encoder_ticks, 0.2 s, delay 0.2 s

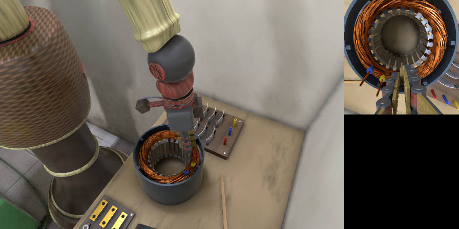R joints 46 29 38 88 10 19 -38, 451 -398 170, 10 -3 -99, 29 96 0, 6. Torso joints 392. Camera 335 -710 684, 16 63 -76, 95 -29 -4
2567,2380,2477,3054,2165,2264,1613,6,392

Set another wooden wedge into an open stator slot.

2566,2395,2483,3046,2167,2253,1611,0,391
